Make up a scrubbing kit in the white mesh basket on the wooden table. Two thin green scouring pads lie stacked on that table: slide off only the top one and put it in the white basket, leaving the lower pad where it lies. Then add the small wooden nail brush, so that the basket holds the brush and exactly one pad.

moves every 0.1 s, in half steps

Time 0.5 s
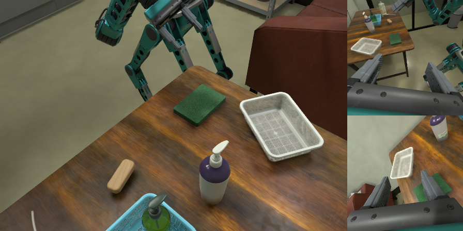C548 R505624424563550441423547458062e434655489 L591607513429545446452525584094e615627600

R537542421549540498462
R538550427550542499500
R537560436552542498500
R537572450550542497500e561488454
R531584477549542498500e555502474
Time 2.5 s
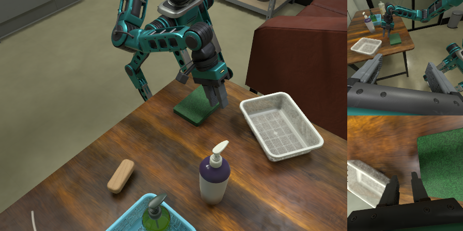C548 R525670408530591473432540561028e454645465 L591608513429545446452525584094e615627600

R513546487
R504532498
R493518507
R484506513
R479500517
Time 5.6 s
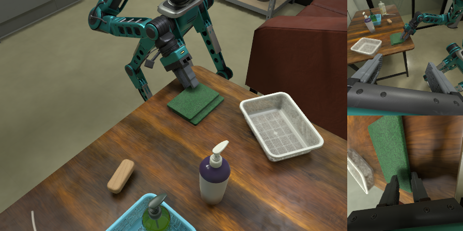C548 R507678439550575455444567550028e425655510 L591608513429545446452525584094e615627600

R506482494498500496500
R506476494494500494500
R506472494492500490500
R506468494490500489496
R509468494492498490500
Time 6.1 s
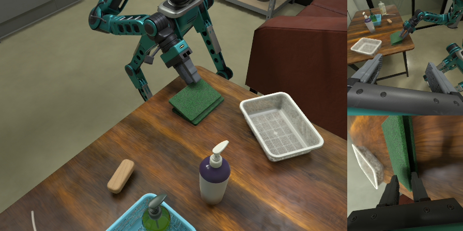C548 R508670437555568451449573545028e425656510 L591607513429545446452525584094e615627600

R511470490492498490492
R513470487490500489500
R516474487492502490495
R515490488494500494500
R510506492
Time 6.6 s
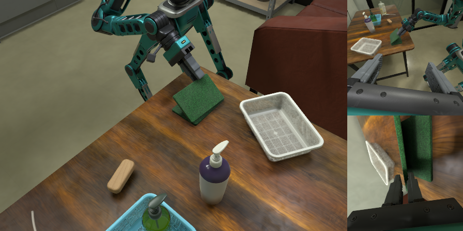C548 R512665434560560448455580540015e427657509 L591607513429545446452525584094e615627600

R505508496
hold
hold
R500500500500500500484
hold
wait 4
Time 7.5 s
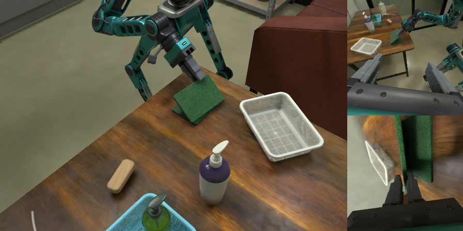C548 R512666434560560447455580540010e428657509 L591607513429545446452525584094e615627600

hold
hold
hold
hold
R500488500
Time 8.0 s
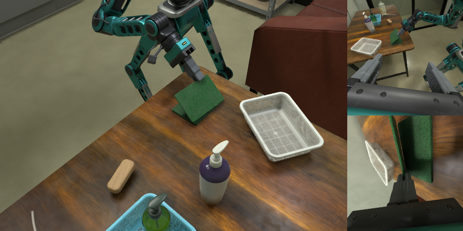C548 R512666434560560447455580540003e428657509 L591607513429545446452525584094e615627600

R500474500
R500458500e496492473
R503444495500498500500e496486459
R525444480500482500500e501476425
R551452462500464500500
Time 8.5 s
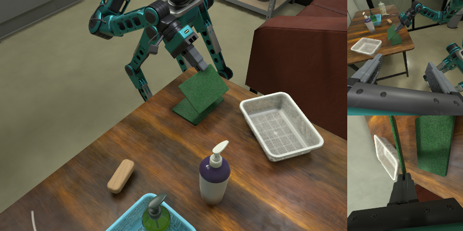C548 R516653431565560453451580536003e427654498 L591608513429545446452525584094e615627600

R571462446501452498500
R581468438501446498500
R579478437501446498500
R572488437501452498500
R567496441501456498500
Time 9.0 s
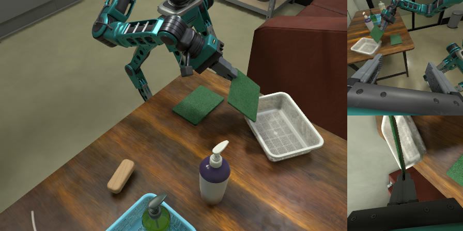C548 R536647414579561489440580511003e439641468 L591607513429545446452525584094e615628600

R566502443501456498500
R565508447501456498500
R560510455499460497500
R551512462498466499500
R543514466500472500500
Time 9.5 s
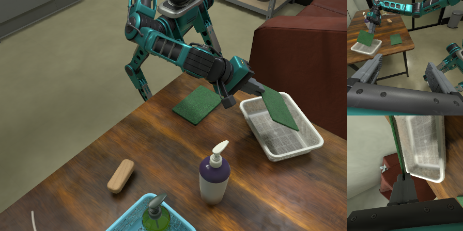C548 R551648401578559519442581490003e468632454 L591607513429545446452525584094e615627600

R536514474500478500500
R525512483500484500500
R512506493499492502500
hold
R500502500500500500500
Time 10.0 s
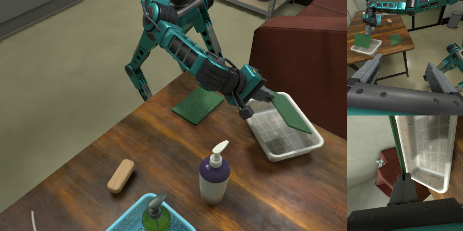C548 R556650398576560526443580484003e483622450 L591607513429545446452525584094e615628600

hold
hold
R504522501
R508546503
R508562503
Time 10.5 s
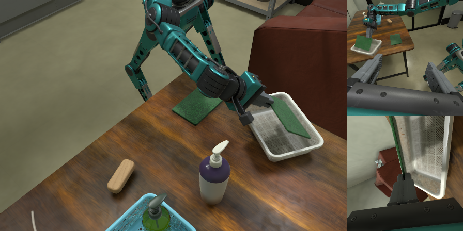C548 R557657398576559527443581484003e484622451 L591608513429545446452525584094e615628600

R508564503
R506552502
R503536499500500500511
R500520500
hold
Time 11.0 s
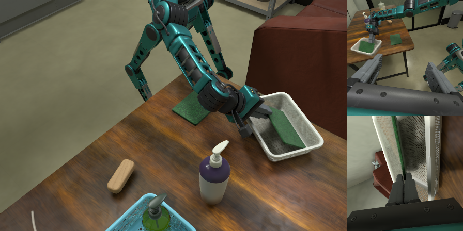C548 R558668399576559527443581484011e490621452 L591607513429545446452525584094e615628600

hold
R499500497499500502507
R502504497493504510500
R504506498487508520506
R500510500487506527500
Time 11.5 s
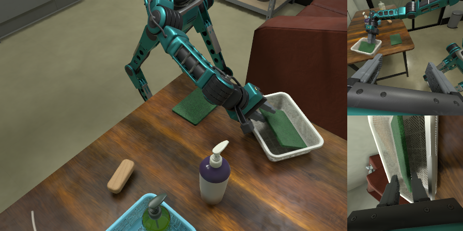C548 R558669398570568520435573481028e486625452 L591607513429545446452525584094e615628600

R498508499490502530500
R498506499494500520500
hold
hold
hold
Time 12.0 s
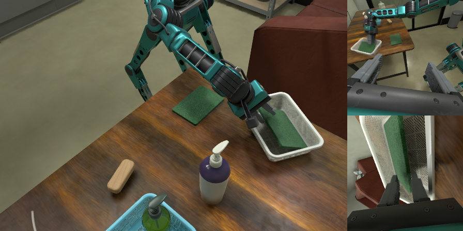C548 R558670398562577518426564479028e486625452 L591607513429545446452525584094e615628600

R492488497
R482472495
R476448494
R470434490499502502500
R449446479495510508500
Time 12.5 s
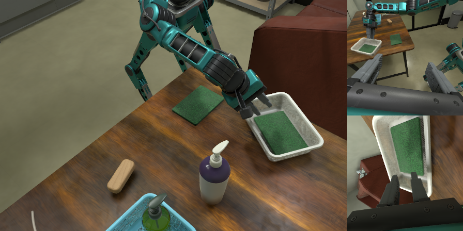C548 R552658396561577516425563480027e481623450 L591607513429545446452525584094e615628600

R425472468489520517500
R405488460486526522500
R396494454482528524536
R392498454481528526500
R390500452482530524500e439494506
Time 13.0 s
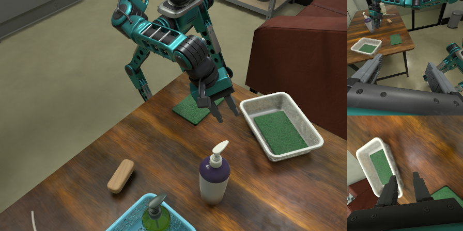C548 R524655384543589489410543492039e461621450 L591607513429545446452525584094e615628600

R390502452482530524500e445492507
R390504452483530527500
R389506454483530527500
R389508454482528524500
R388510456482528524500
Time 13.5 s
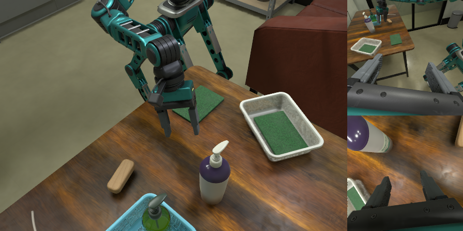C548 R494657372515592465403521514063e447617452 L591607513429545446452525584094e615627600

R388510456481530526500
R390510457481530526500
R391512458484528525500
R402514463485526523500
R420514469485522519500
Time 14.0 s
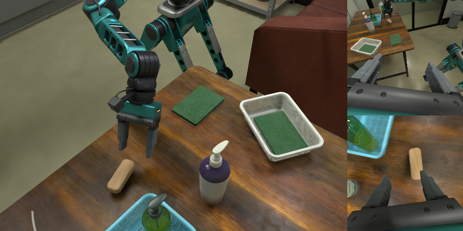C548 R465660361483585450407503537063e441615453 L591607513429545446452525584094e615627600

R442510479490516512500
R461506487493510510500
R481504492
R497502498499502502500
hold
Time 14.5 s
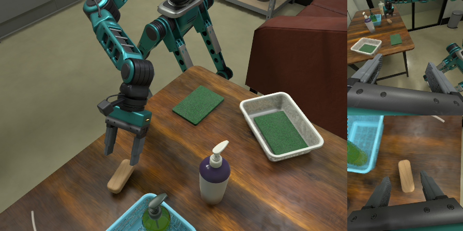C548 R458661358475582448410500543063e441615453 L591607513429545446452525584094e615627600

hold
R498516496
R495532490
R494544487500498500500
R494548484500498500492
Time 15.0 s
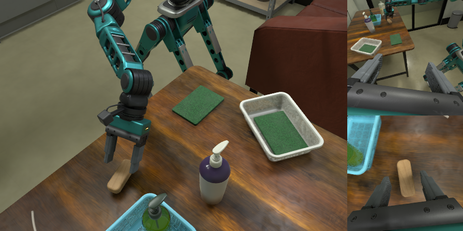C548 R457669356476582448409500543063e444617453 L591607513429545446452525584094e615627600

R494550484500498500500
R494546484
R493536488
R495524492
R498512496
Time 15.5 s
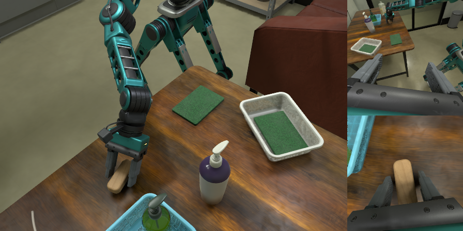C548 R455679352476582448409500542055e452621452 L591607513429545446452525584094e615627600

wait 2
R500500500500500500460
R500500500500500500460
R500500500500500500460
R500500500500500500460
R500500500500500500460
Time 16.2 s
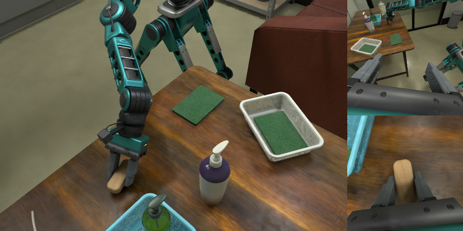C548 R455679352476582448409500542040e452621452 L591607513429545446452525584094e615627600

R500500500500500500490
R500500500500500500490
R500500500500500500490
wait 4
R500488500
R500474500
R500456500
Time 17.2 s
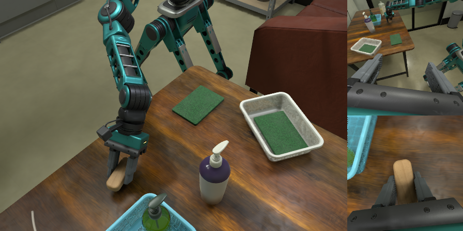C548 R455675352476582448409500542040e451621452 L591607513429545446452525584094e615627600

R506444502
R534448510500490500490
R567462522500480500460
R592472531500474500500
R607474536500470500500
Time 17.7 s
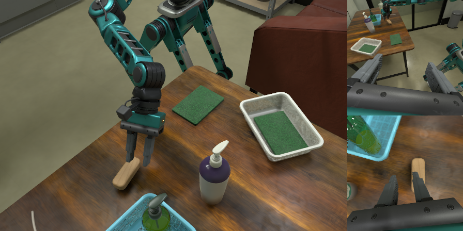C548 R471663358484582444404500527029e445617453 L591607513429545446452525584094e615627600

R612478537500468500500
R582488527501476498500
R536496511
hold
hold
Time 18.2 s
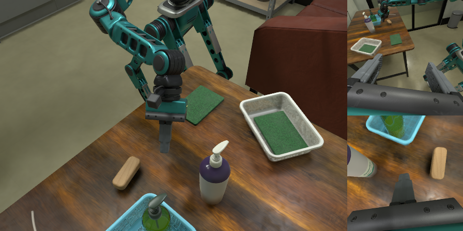C548 R485661362492582443401500514000e445618452 L591607513429545446452525584094e615627600

R478484497500510500540
R453472496500522500540
R431478493500530500540
R422496492500532500540
R426512493500528500540
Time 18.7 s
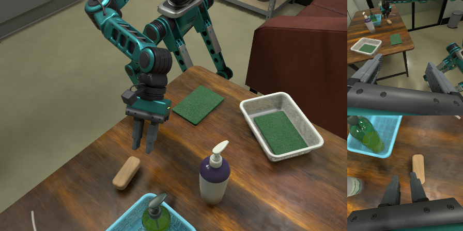C548 R470657361480582446407500536029e443615453 L591607513429545446452525584094e615627600

R441520495500524500540
R461520498500518500500
R477516499500512500500
R488508500
R496504499
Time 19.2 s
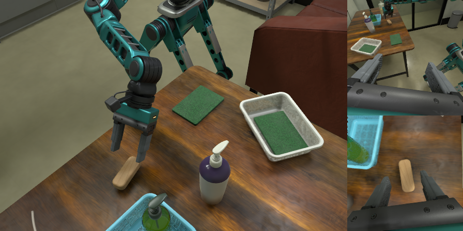C548 R462661360474582449412501547064e442615453 L591607513429545446452525584094e615627600

hold
hold
R498516496
R497532491
R494542487
R491546485500500500492
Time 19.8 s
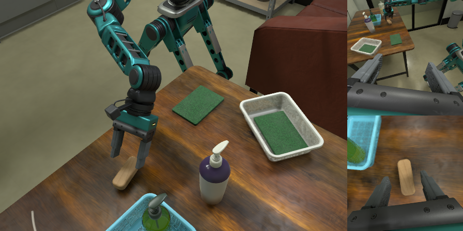C548 R461667358474582449412500547064e444618453 L591607513429545446452525584094e615627600

R491550485
R494548484
R494536487
R495524492
hold
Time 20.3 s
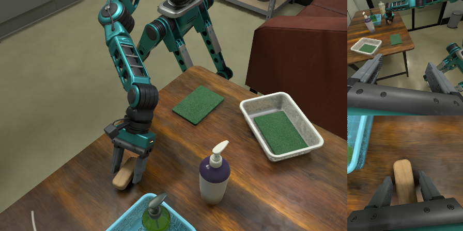C548 R459678355474582449412500547056e451622452 L591607513429545446452525584094e615627600

R500502500
R500500500
R500500500499500502460
R500500500500500500460
R500500500500500500460
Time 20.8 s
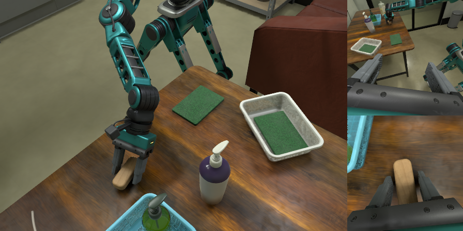C548 R459679355473582449412500547050e451622452 L591608513429545446452525584094e615627600

R498500499500500500460
R500500500500500500460
hold
hold
hold
R500488500
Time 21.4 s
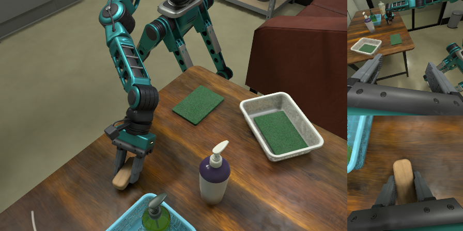C548 R459679355473582449412500547039e451622452 L591607513429545446452525584094e615627600

R500474500
R500456500
R506444502500498500500
R532450509500488500500
R563462520500480500500
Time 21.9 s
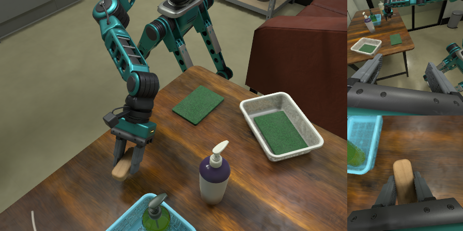C548 R462667356476582448410500543039e447618452 L591607513429545446452525584094e615627600

R590470527502472501500
R605474533502468501500
R610476536500466500500
R610482536501466498500
R612486537501468498500
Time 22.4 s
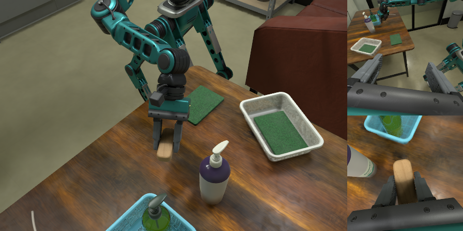C548 R489660364491582443401500515039e447618452 L591607513429545446452525584094e615627600

R612488537500468500500
R612490537500466500500
R612492537500466500500
R612494537500466500500
R612496537498466499500
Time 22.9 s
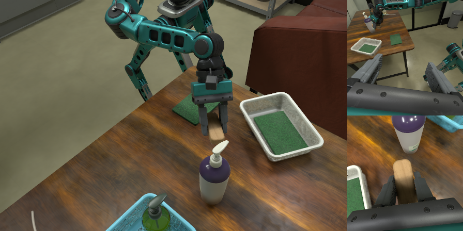C548 R520658375509582444401499484039e457622450 L591607513429545446452525584094e615627600

R611498539499466497500
R613500540501468498500
R613502540500468500500
R608506539500468500500
R594508535500470500500
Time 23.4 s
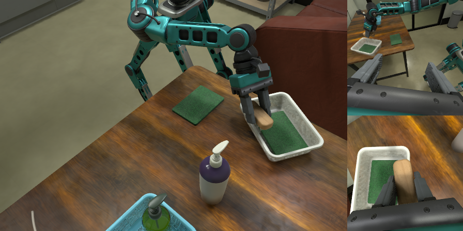C548 R551659386526582449411500454039e473624450 L591608513429545446452525584094e615627600

R581508529500476500500
R558506521500482500500
R538504515501488498500
R517502506
hold
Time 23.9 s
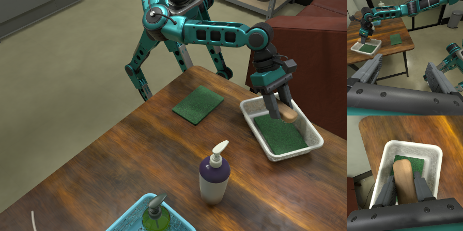C548 R565660391534582454419500441039e482625451 L591607513429545446452525584094e615627600

R500500500
hold
R500504500
R504528498
R507552493
R507560493
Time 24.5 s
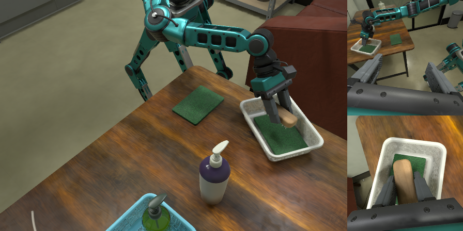C548 R566666390534582454419501441039e484626452 L591608513429545446452525584094e615627600

R503556495
R501540498
R501524498
R500512500
hold
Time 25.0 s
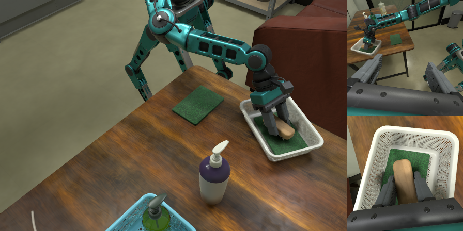C548 R567676389534582454419500442039e486629454 L591607513429545446452525584094e615627600

hold
R500500500500500500517
hold
hold
hold
hold
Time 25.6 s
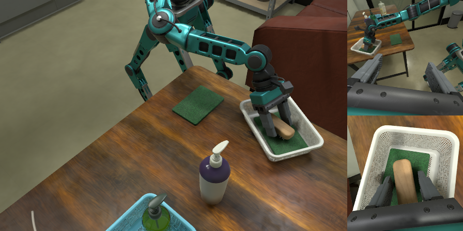C548 R567676389534582454419500442056e486629454 L591607513429545446452525584094e615627600

hold
R499496502
R498482503
R495464508
R487444516
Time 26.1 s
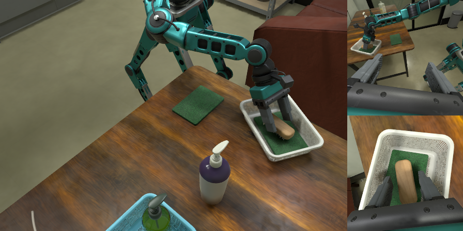C548 R566670391534582454419500442056e484628453 L591608513429545446452525584094e615627600

R480432523
R475428531
R473432537
R470436543
R469442544
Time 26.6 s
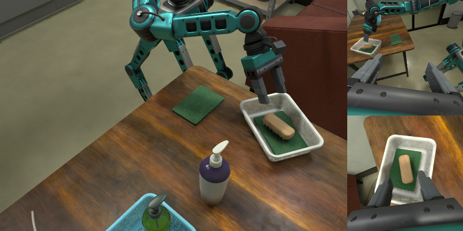C548 R558651401534582453419500442056e473624450 L591608513429545446452525584094e615627600

R473456537
R480470527
R489484514
hold
hold
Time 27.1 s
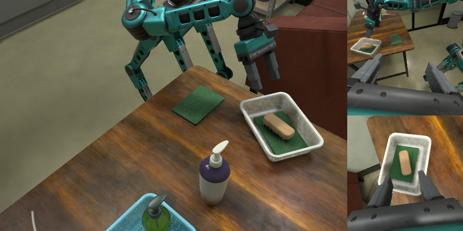C548 R555646405534582454419500442056e468622449 L591607513429545446452525584094e615627600

hold
hold
hold
hold
hold
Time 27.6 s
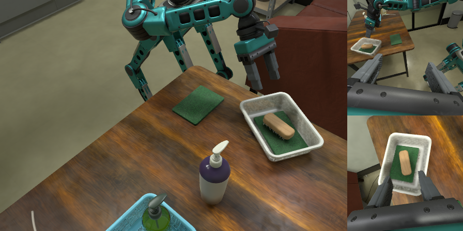C548 R555646405534582454419500442056e468622449 L591607513429545446452525584094e615627600

hold
hold
hold
hold
hold
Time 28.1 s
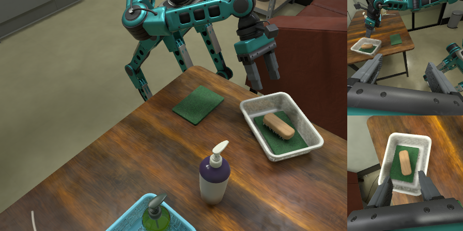C548 R555646405534582454419500442056e468622449 L591607513429545446452525584094e615627600

done
